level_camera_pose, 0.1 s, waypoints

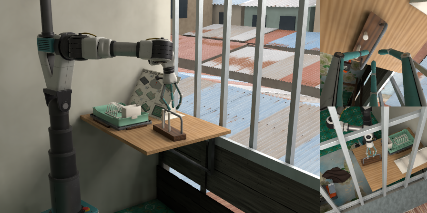R 73 593 2180, 12 99 6, 87 -14 47, 34, tips 0 -23 199, 20 11 199, -20 12 199. Base. Camera 751, 0 26 97, 100 0 0
R518648795512599506587486547034t500500500i500500500m500500500 B500500500

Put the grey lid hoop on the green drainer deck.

R518649795512599506587486547034
